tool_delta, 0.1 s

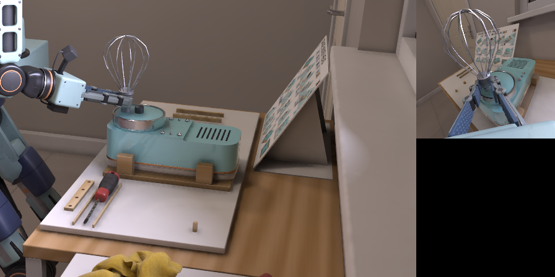R -172 468 1451, 75 31 59, 62 -1 -78, 24. Base. Camera 1366, 2 35 93, 100 -6 0

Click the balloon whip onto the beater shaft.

R500500500500499500520 B500500500
